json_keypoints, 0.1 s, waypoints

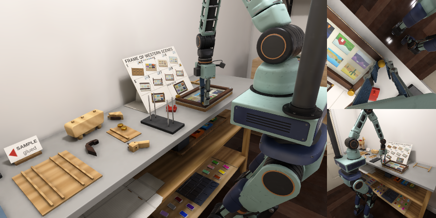R 367 -115 61, 0 0 -100, -86 51 0, 25. Base. Camera -167 747 477, 63 -66 -41, -74 -66 -6
{"arm": {"points": [367.1, -115.5, 181.1, 385.9, -126.8, 61.1, 347.3, -104.2, 61.2]}, "base": [0.0, 0.0, 0.000]}

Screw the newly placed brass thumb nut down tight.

{"arm": {"points": [367.5, -115.3, 181.8, 372.6, -124.5, 61.8, 362.3, -107.3, 61.7]}, "base": [0.0, 0.3, 0.000]}
